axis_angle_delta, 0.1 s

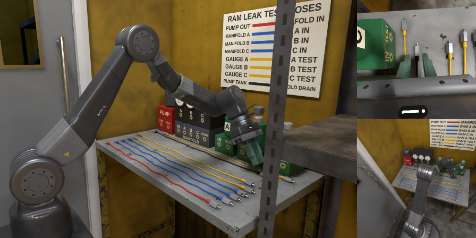R 665 -231 50, 4 -53 -85, -100 -8 0, 25. Base. Camera -31 -711 376, 59 77 -23, 79 -61 0

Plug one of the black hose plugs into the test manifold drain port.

position: 0.0 -0.4 -0.5
base: 0.0 0.0 0.0
